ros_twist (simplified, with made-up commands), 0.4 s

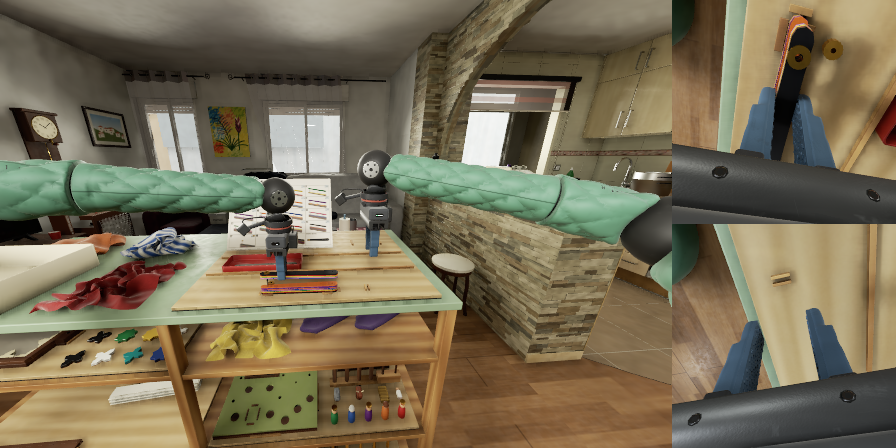R 720 -5 134, 0 0 -100, 98 22 0, 37. L 668 229 71, 0 0 -100, 98 21 0, 16. Camera 155 15 371, 95 13 -29, 13 -99 0

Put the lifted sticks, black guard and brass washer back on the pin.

right_twist: {linear: {x: 0.000, y: 0.000, z: 0.000}, angular: {x: 0.00, y: 0.00, z: 0.00}}
right_gripper: {position: 0.037}
left_twist: {linear: {x: 0.000, y: 0.001, z: -0.007}, angular: {x: 0.00, y: 0.00, z: 0.00}}
left_gripper: {position: 0.011}
